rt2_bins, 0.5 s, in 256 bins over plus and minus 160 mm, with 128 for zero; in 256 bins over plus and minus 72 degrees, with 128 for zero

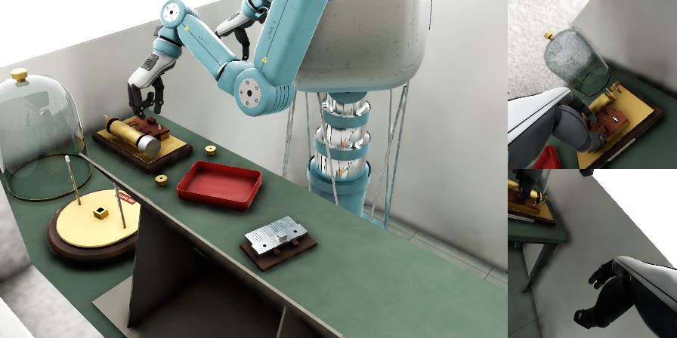R 323 -89 95, 0 0 -100, 100 0 0, 55, tips 15 12 124, 21 82 126, 4 82 125. L 439 211 80, 0 0 -100, -50 -87 0, 14, tips 15 -26 124, 16 -67 125, 6 -43 74. Base. Camera -24 1139 617, 19 -80 -57, -98 -22 -1

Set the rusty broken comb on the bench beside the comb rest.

0 128 128 128 128 128 128 108 128 128 128 128 128 128 128 128 128 128 128 122 128 128 128 231 128 124 129 128 130 129 128 128 128 128 128 128
